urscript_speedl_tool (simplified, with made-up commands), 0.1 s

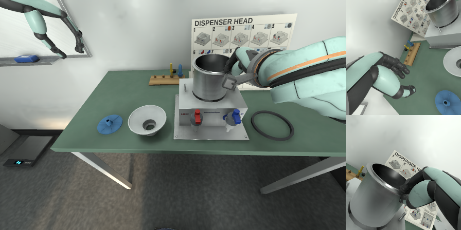R 141 191 320, -17 84 52, 17 -50 85, 0, tips 3 37 102, 18 39 104, 5 44 105. L -252 106 313, 0 100 0, -55 0 -84, 26, tips 12 -20 104, 21 -58 106, 5 -59 106. Base. Camera 392, -4 75 66, 100 5 0

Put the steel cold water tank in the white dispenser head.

right: speedl(in_tool([-0.004, -0.008, 0.003, 0.00, 0.00, 0.00]), a=5)
right: rq_move(255)
right: set_thumb([0.000, 0.000, 0.000])
right: set_index([0.000, 0.000, 0.000])
right: set_middle([0.000, 0.000, 0.000])
left: speedl(in_tool([0.000, 0.000, 0.000, 0.00, 0.00, 0.00]), a=5)
left: rq_move(172)
left: set_thumb([0.000, 0.000, 0.000])
left: set_index([0.000, 0.000, 0.000])
left: set_middle([0.000, 0.000, 0.000])
set_base([0.000, 0.000, 0.00])
